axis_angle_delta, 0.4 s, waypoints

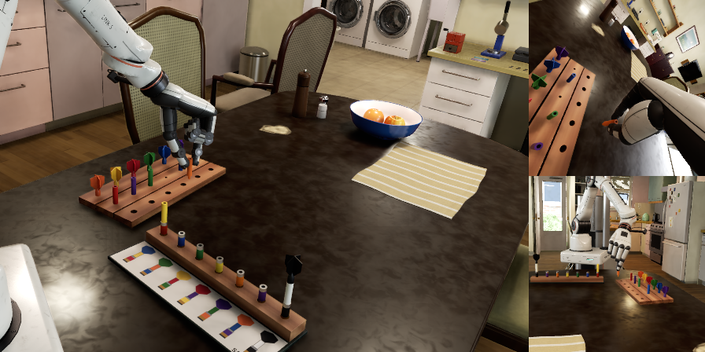R 571 372 131, 6 -23 -97, 98 18 2, 0, tips 21 49 176, 23 78 178, 9 64 90, -14 60 80, -31 59 73. Camera 102 -638 659, 50 74 -45, 85 -51 11

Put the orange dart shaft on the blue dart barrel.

position: -6.9 -13.3 2.2; rotation: -0.09 0.05 -0.99 7.2; gripper: 0.0; thumb: 0.1 0.7 -0.2; index: 0.1 -0.7 -0.2; middle: 0.0 -0.1 0.0; ring: 0.0 0.0 0.0; little: 0.1 -0.1 0.0
